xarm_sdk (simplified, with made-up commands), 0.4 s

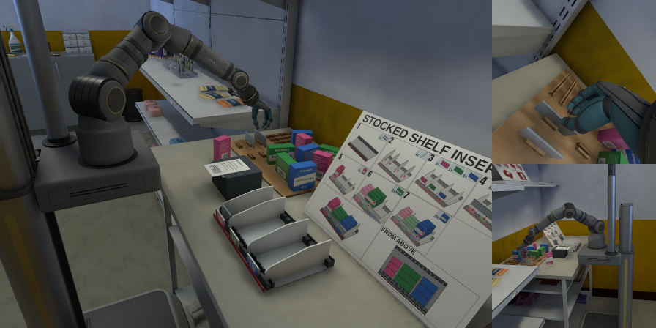R 611 169 80, 0 -1 -100, 100 0 0, 14, tips 12 26 104, 18 53 105, 3 53 106. Base. Camera 45 -867 495, 40 81 -44, 90 -43 3
arm.set_servo_cartesian([610.9, 168.7, 79.7, 179.9, 0.4, 90.2])
arm.set_gripper_position(148)
arm.move_thumb(12.4, 26.0, 104.2)
arm.move_index(18.0, 52.6, 105.1)
arm.move_middle(3.0, 52.6, 105.8)
base.move(0.0, 0.0, 0.0)

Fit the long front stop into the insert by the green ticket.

arm.set_servo_cartesian([608.7, 167.4, 68.7, 179.9, 0.4, 90.2])
arm.set_gripper_position(153)
arm.move_thumb(12.4, 25.9, 104.2)
arm.move_index(18.0, 52.7, 104.9)
